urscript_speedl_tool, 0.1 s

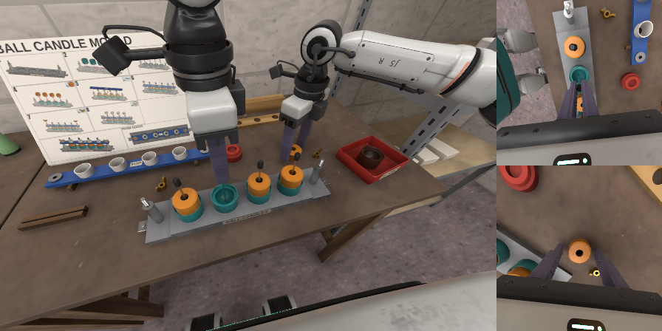R 130 343 373, 0 100 0, 70 0 72, 70. L -50 249 208, 0 100 0, -27 0 96, 10. Base. Camera 1171, 0 74 67, 100 0 0

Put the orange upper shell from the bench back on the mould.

speedl(in_tool([0.000, 0.001, 0.004, 0.00, 0.00, 0.00]), a=5) # right
rq_move(195) # right
speedl(in_tool([-0.001, -0.007, 0.013, 0.00, 0.00, 0.00]), a=5) # left
rq_move(255) # left
set_base([0.000, 0.000, 0.00])
